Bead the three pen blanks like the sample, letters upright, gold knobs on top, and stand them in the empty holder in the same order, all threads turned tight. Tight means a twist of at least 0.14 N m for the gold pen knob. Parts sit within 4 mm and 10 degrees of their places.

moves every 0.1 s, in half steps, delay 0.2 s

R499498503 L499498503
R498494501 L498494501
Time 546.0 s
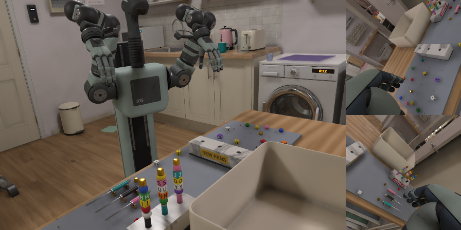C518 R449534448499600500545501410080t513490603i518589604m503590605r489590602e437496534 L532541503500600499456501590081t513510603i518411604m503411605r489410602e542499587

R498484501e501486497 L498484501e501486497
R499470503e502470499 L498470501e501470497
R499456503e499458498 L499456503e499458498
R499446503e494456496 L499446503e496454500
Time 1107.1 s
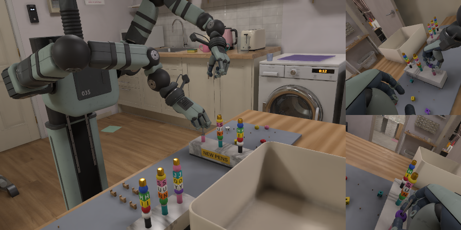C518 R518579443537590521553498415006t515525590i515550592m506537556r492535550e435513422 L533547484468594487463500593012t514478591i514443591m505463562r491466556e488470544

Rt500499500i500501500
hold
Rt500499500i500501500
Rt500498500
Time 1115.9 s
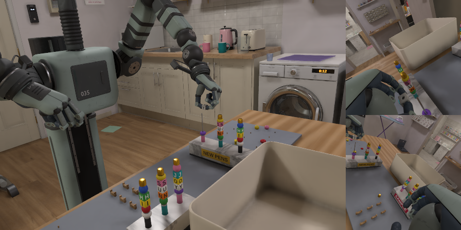C518 R440547384511594532595500469018t514518591i514561591m506537562r492534555e349515398 L520563445475591468426503567004t514473590i516451592m506462552r491465547e485473519

hold
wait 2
L502500504
hold
hold
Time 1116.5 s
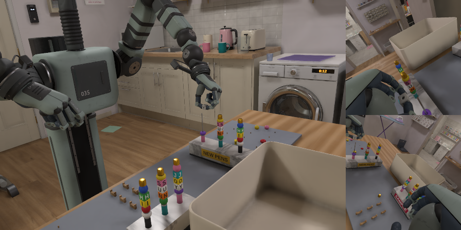C518 R440547384511594532595500469018t514518591i514561591m506537562r492534555e349515398 L520563445475591468426503567004t514473590i516451592m506462552r491465547e485473519

hold
L487500491500496500500
L477504480502492499500
L481510483
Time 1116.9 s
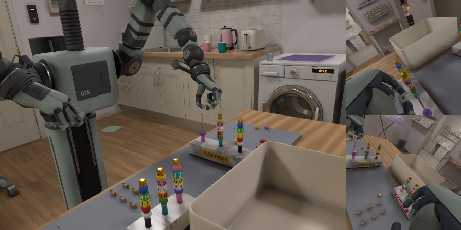C518 R440547384511594532595500469018t514518591i514561591m506537562r492534555e349515398 L521564445475591468426503567004t514473590i516451592m506462552r491465547e485473519

L491514491502498499500
L497520499
L501528502t502494498r500499500
L500544504
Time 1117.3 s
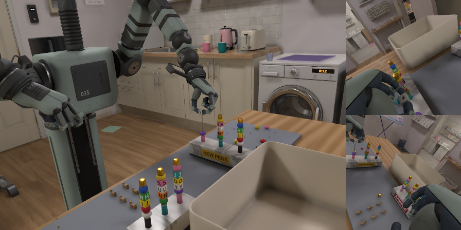C518 R440547384511594532595499469018t514518591i514561591m506537562r492534555e349515398 L517566441476592468424503565004t514473590i516451592m506462552r491465547e482473514

L499554503
L499552503
L501542502t500496499i500505498
L502524504t500498499i500502499
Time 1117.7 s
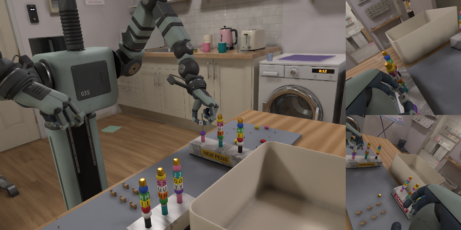C518 R440547384511594532595500469018t514518591i514561591m506537562r492534555e349515398 L517576441476592468424502565004t516473590i516451591m506462552r491464547e486477510

Lt500501500i500499500
hold
Lt500501500i500499500
Lt500501500i500499500
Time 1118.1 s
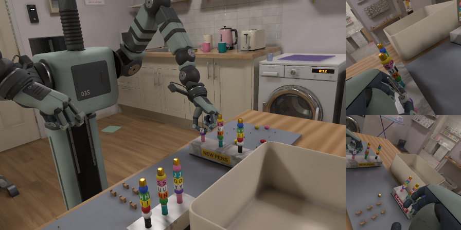C518 R440547384511594532595500469018t514518591i514561591m506537562r492534555e349515398 L518580441476592468424503565006t515474590i515450592m506462552r491464547e489481508

Lt500504500i500497500
Lt499506500i499493500m500501503r500501502
Lt499504500m500500505r500501504
Lt499501500m500500505r500501504
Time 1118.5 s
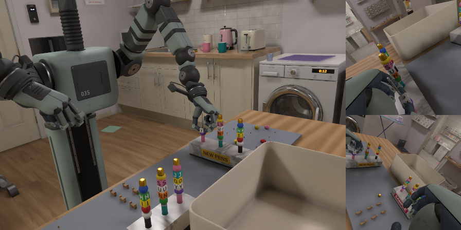C518 R440547384511594532595500469018t514518591i514561591m506537562r492534555e349515398 L518580441476592468424503565009t515477590i515448592m506462553r491464547e489481508

Lm500500505r500501505
Lm500500505r500501504
Lm500501504r500501504
hold
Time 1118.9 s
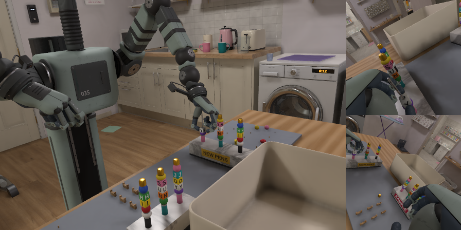C518 R440547384511594532595500469018t514518591i514561591m506537562r492534555e349515398 L518580441476592468424503565014t514479590i514442592m506463559r491465552e489481508

hold
L516488519500498500500m500500501
L538482537498494501500
L564506549499476503500
L583538553499456503500
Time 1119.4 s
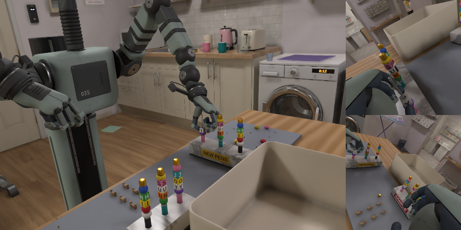C518 R440547384511594532595500469018t514518591i514561591m506537562r492534555e349515398 L519580442476592468424503564014t514479590i514442592m506464562r491466555e489480509

L594556552499448503500
L591560551499448503500
L571546541499458503500
L547530528498472501500
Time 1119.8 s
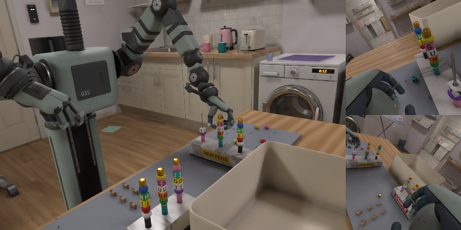C518 R440547384511594532595499469018t514518591i514561591m506537562r492534555e349515398 L535585453484591462409501542014t514479590i514442592m506463563r491466555e496484511

L523514516500486500500
hold
hold
hold
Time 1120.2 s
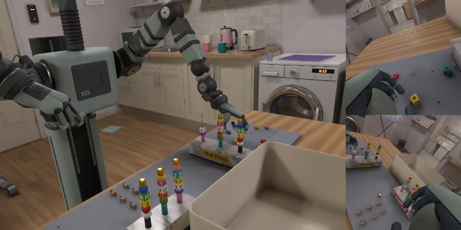C518 R440547384511594532595500469018t514518591i514561591m506537562r492534555e349515398 L547593459491591459402500521014t514479590i514442592m506463563r491466555e501490510

L501512488
L502526477500502500500
L502532481
L501526493
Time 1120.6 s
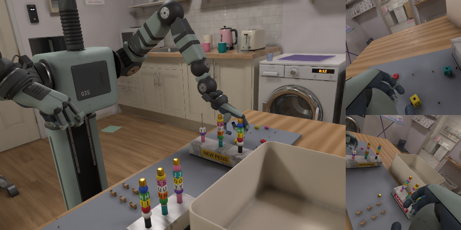C518 R440547384511594532595499469018t514518591i514561591m506537562r492534555e349515398 L547594458491591459402500521014t514479590i514442592m506463563r491466555e501491509

L499516498
hold
hold
L499498503t500498500i500502500
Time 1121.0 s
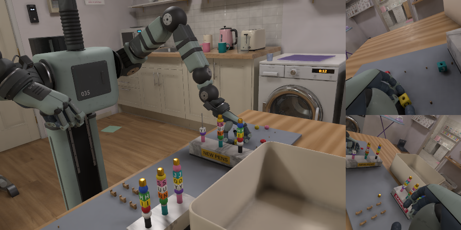C518 R440547384511594532595500469018t514518591i514561591m506537562r492534555e349515398 L547600455491591459402500522014t514479590i514442592m506463563r491466555e502496506

Lt500495500i500505500
hold
Li501505500
Lt500498500i501505500
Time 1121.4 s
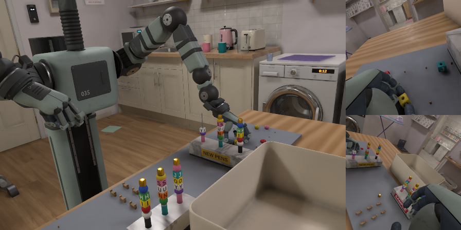C518 R440547384511594532595500469018t514518591i514561591m506537562r492534555e349515398 L547600455491591459402500522010t514476590i514445592m506463563r491466555e502496506

Li501505500
Lt500498500i500505500
Lt500501499i500501499
Lt500498498i500503497m500500498r500500499
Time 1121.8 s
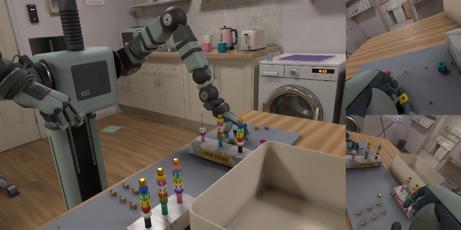C518 R440547384511594532595500469018t514518591i514561591m506537562r492534555e349515398 L547599455491591459402500522005t514474591i515450592m506463563r491466555e502496506

Lt501495497i501505496m500500497r500500497
hold
Lt501494498i501506498m500500497
Lm500500497r500500498
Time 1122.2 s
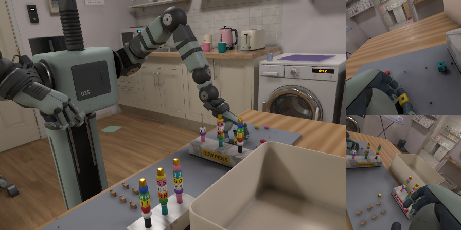C518 R440547384511594532595500469018t514518591i514561591m506537562r492534555e349515398 L547599455491591459402500522004t514474590i515451591m506463560r491466554e502496506

Lr500500498
Li501506497m500500497r500500498
L501498502r500500498
L501490502
L499478503m500500498r500499498
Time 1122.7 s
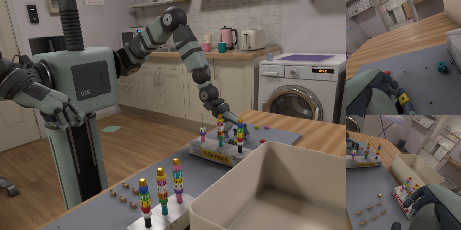C518 R440547384511594532595500469018t514518591i514561591m506537562r492534555e349515398 L547599455491591459402500522004t515474590i515451592m506463557r491466551e502496506

L495462503499502498500
L486446498499508498500
L463434489499520498500m500499498r500499498
L444424480499532498500
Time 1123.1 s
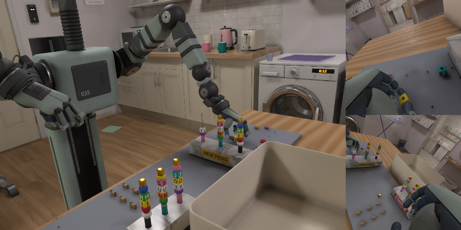C518 R440547384511594532595500469018t514518591i514561591m506537562r492534555e349515398 L547595455491591459402500522004t515474590i515451592m506463554r491465549e501493507

L432420475499540498500
L428420475499542498500
L430424474499540498500
L435428476499538498500
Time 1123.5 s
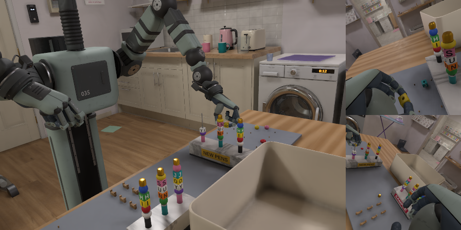C518 R440547384511594532595500469018t514518591i514561591m506537562r492534555e349515398 L536580451484591461409502542005t515474590i515451592m506462553r491464547e494482513

L450444484499530498500
L466462490500520500500
L483482497500510500500
L496492500
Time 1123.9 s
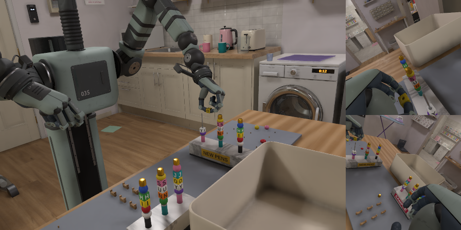C518 R440547384511594532595500469018t514518591i514561591m506537562r492534555e349515398 L523565446477591466424504564005t515474590i515451592m506462553r491464547e486473518

L501500502498500501500
hold
L499500503
L490500494500492500500
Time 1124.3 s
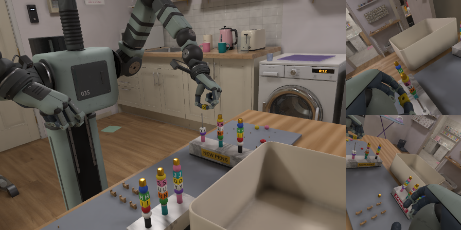C518 R440547384511594532595500469018t514518591i514561591m506537562r492534555e349515398 L520563445475591467427504568005t515474590i515451592m506462553r491464547e485473519

L481502483500486500500e470496466
L481506485501488497500e475500467
L490512494e492504479
L498516501500498500500
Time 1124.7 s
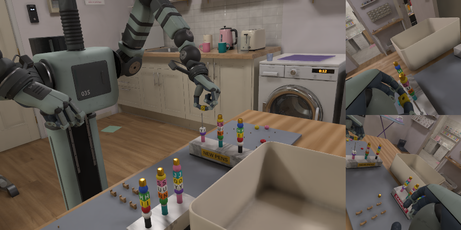C518 R440547385511594532595500469018t514518591i514561591m506537562r492534555e349515398 L519564443476591466423504564005t515474590i515451592m506462553r491464547e482472516

L502520504
L499532503
L498542501
L498542501
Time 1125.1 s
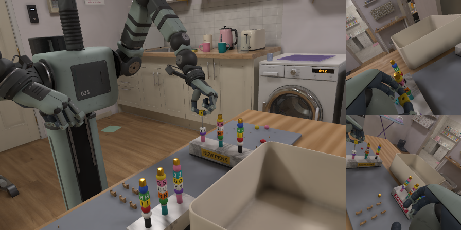C518 R440547384511594532595500469018t514518591i514561591m506537562r492534555e349515398 L518567441478591466421504562005t515474590i515451592m506462553r491464547e482473513

L501536502t500495499i501505498
L500520504t500498499i500502499
L500506504t500501500i500499500
hold
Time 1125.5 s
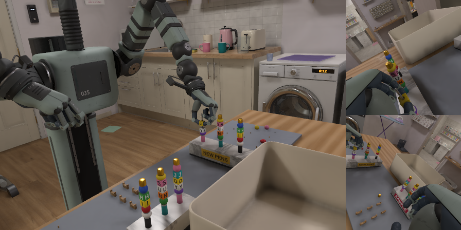C518 R440547384511594532595500469018t514518591i514561591m506537562r492534555e349515398 L517576441478591466421504562005t515474590i515451592m506462553r491464547e486478509

Lt500501500i500499500
Lt500502500i500499500
Lt500504500i500497499
Lt500506500i499492499m500501503r500501502
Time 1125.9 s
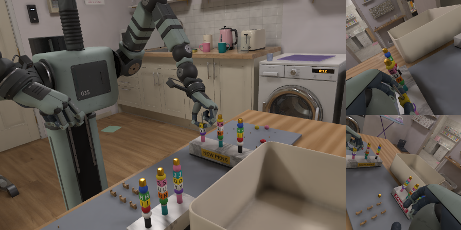C518 R440547384511594532595499469018t514518591i514561591m506537562r492534555e349515398 L517577441478591466421504562006t515475590i515450592m506462553r491464547e486478509

Lt500504500i499493500m500500505r500502505
Lt500501500m500500505r500502506
Lm500500505r500501505
Lm500500505r500500504
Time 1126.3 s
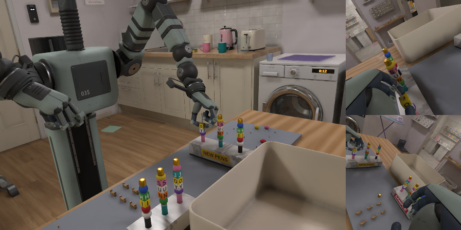C518 R440547384511594532595500469018t514518591i514561591m506537562r492534555e349515398 L518577441478591466421504562014t514480590i514444591m506463555r491465549e486478509

Lm500501504
hold
Lr500500501
L503496505
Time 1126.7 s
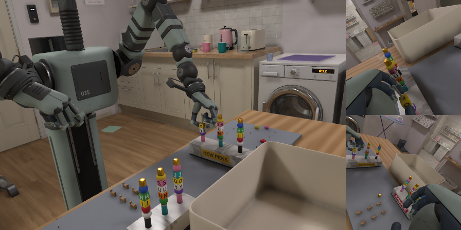C518 R440547384511594532595500469018t514518591i514561591m506537562r492534555e349515398 L517577441478591466421504562014t514480590i514442592m506463561r491466555e486478509

L519486515
L543480524
L578500505502504504500
L602532477501508506500
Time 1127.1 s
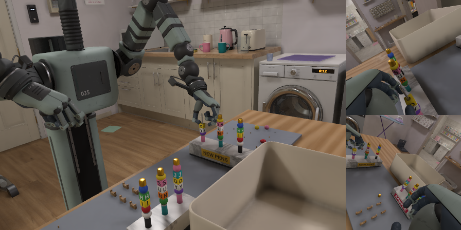C518 R440547384511594532595500469018t514518591i514561591m506537562r492534555e349515398 L520575443478591466421504562014t514480590i514442592m506464562r491466555e487478510

L605564465501508506500
L590580470500506504500
L561572479
R495496504500500500500 L533552491500502500500
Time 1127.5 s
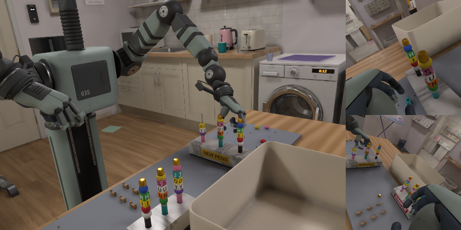C518 R440547384511594532595500469018t514518591i514561591m506537562r492534555e349515398 L540583438473591468424500565014t514480590i514442592m506464562r491466555e500489510

L513524498
L503506501
L500500500
hold
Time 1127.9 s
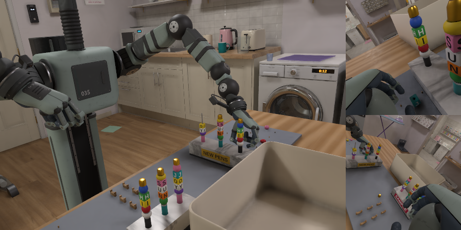C518 R440547384511594532595500469018t514518591i514561591m506537562r492534555e349515398 L547593436472591469425500567014t514480590i514442592m506464562r491466555e507503506

L500502500
L496512491
L490524480500502500500
L492530484
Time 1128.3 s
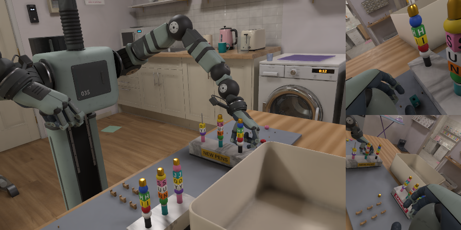C518 R440547384511594532595500469018t514518591i514561591m506537562r492534555e349515398 L547593436472591469425500566014t514480590i514442592m506464562r491466555e507503506

L497526493
L500514500
R500498504 L499504503
hold
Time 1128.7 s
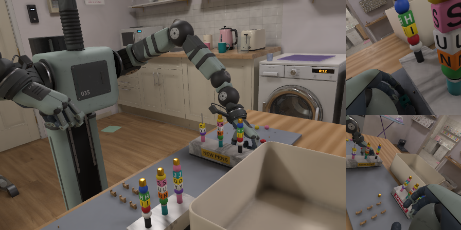C518 R440547384511594533595500469018t514518591i514561591m506537562r492534555e349515398 L546599432471591469426500567014t514480590i514442592m506464562r491466555e508508503

Lt500499501i500502500
Lt500495501i501505500
Lt500495500
Li501505500
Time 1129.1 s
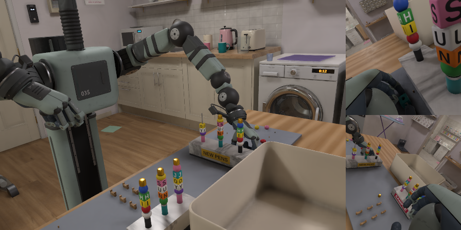C518 R440547384511594532595500469018t514518591i514561591m506537562r492534555e349515398 L546600433472591469426500567013t514479591i514443592m506464562r491466555e508509503

Li500505500
Lt500498500i500505500
L501498502i500505500
Lt500502500i500501499
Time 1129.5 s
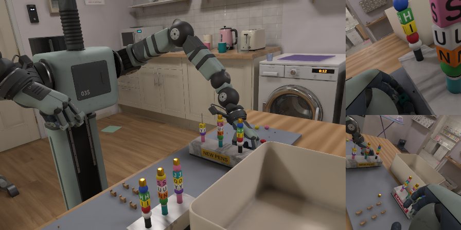C518 R440547384511594532595500469018t514518591i514561591m506537562r492534555e349515398 L546600433472591469426500567006t514474590i515449592m506464562r491466555e508509503

Lt500499499i500503498r500500499
Lt501496498i501504497m500500498r500500497
Lt501494497i501505497m500500497
hold
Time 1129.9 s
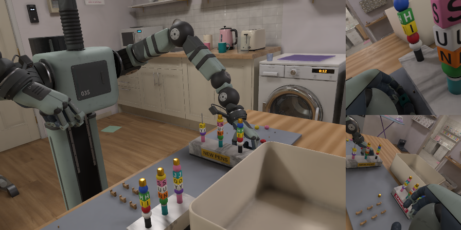C518 R440547384511594532595500469018t514518591i514561591m506537562r492534555e349515398 L546600432472591469426500567005t514475590i515451591m506464562r491466555e508509503

Lt500494498i501506498m500500497r500500498
Lm500500497r500500498
Lr500500498
L499496503t501493498i501507497m500500497r500500498
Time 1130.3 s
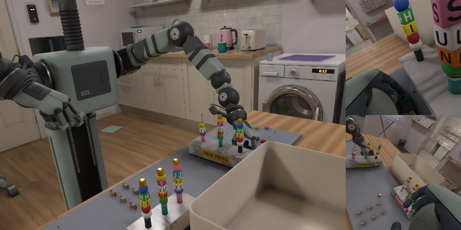C518 R440547384511594532595500469018t514518591i514561591m506537562r492534555e349515398 L546600432472591469426500567004t515474590i515451592m506464558r491466552e508509503

L499488503
L497478504m500500498r500499498
L494462505
L486448509m500499498r500499498
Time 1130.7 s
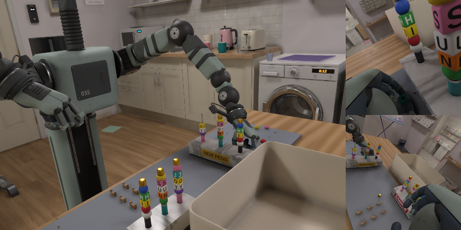C518 R440547384511594532595500469018t514518591i514561591m506537562r492534555e349515398 L546598433472591469426500567004t515474590i515451592m506464555r491466550e508508503

L465434519499496498500
L446424531499494498500
L433420537499494498500
L430420538499496498500r500499499
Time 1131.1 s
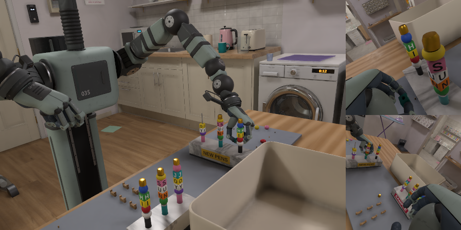C518 R440547384511594533595500469018t514518591i514561591m506537562r492534555e349515398 L541587435473591468425501566004t515474590i515451592m506463553r491465548e504498506

L431424536499496498500
L436428533499496498500
L453446527500496500500
L468462520500498500500
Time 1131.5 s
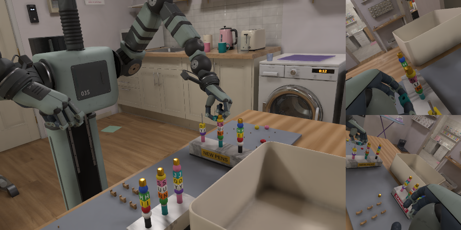C518 R440547384511594533595500469018t514518591i514561591m506537562r492534555e349515398 L526570442476591466422503563004t515474590i515451592m506463553r491464547e491479513

L485482510
L495494504
hold
hold
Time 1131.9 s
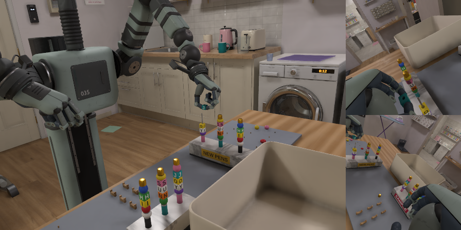C518 R440547384511594532595500469018t514518591i514561591m506537562r492534555e350515398 L520563445477591466421503562004t515474590i515451592m506463553r491464547e483472518

L490498489499500498500
L481500478500500496500
R499498503 L482508480500500496500
L491514491
